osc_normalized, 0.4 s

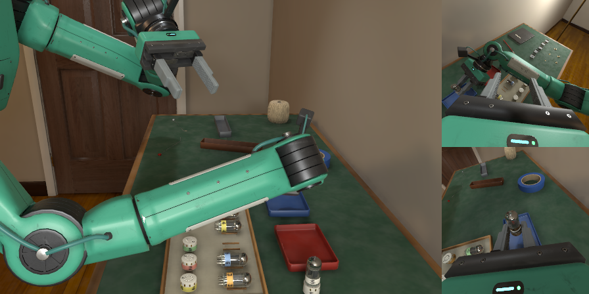R 721 38 78, 5 86 -51, 100 -7 -2, 24. L 544 -58 280, 49 -68 -54, -81 -59 2, 60. Camera 601 -705 425, -2 93 -36, 100 2 1

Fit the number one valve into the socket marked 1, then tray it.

[0.041, 0.102, -0.187, -0.006, -0.016, 0.045, 1.00, 0.000, 0.000, 0.000, 0.000, 0.000, 0.000, -0.09]
